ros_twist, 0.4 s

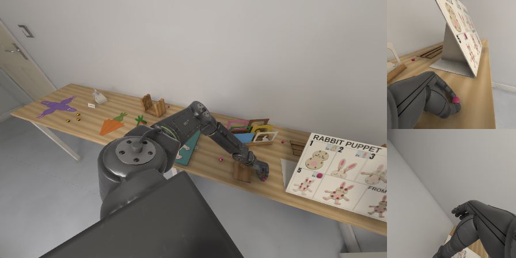R 541 -280 547, 75 63 -21, 65 -76 5, 81, tips 13 -10 103, 18 89 104, 3 90 105, -11 90 102, -24 88 86. L 553 108 12, -9 -59 -80, -99 15 0, 5, tips 13 -26 104, 14 -49 106, 5 -37 56, -9 -35 49, -18 -34 45. Base. Head 56 46. Camera 98 66 670, 39 58 -72, 83 -56 0

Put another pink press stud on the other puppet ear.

right_twist: {linear: {x: 0.000, y: 0.000, z: 0.000}, angular: {x: 0.00, y: 0.00, z: 0.00}}
right_gripper: {position: 0.081}
right_thumb: {thumb_x: 0.000, thumb_y: 0.000, thumb_z: 0.000}
right_index: {index_x: 0.000, index_y: 0.000, index_z: 0.000}
right_middle: {middle_x: 0.000, middle_y: 0.000, middle_z: 0.000}
right_ring: {ring_x: 0.000, ring_y: 0.000, ring_z: 0.000}
right_little: {little_x: 0.000, little_y: 0.000, little_z: 0.000}
left_twist: {linear: {x: -0.048, y: 0.118, z: 0.104}, angular: {x: 0.00, y: 0.01, z: 0.31}}
left_gripper: {position: 0.000}
left_thumb: {thumb_x: 0.000, thumb_y: 0.000, thumb_z: 0.000}
left_index: {index_x: 0.000, index_y: 0.000, index_z: 0.000}
left_middle: {middle_x: 0.000, middle_y: 0.000, middle_z: 0.000}
left_ring: {ring_x: 0.000, ring_y: 0.000, ring_z: 0.000}
left_little: {little_x: 0.000, little_y: 0.000, little_z: 0.000}
cmd_vel: {linear: {x: 0.000, y: 0.000}, angular: {z: 0.000}}
head: {pan: 0.00, tilt: 0.00}
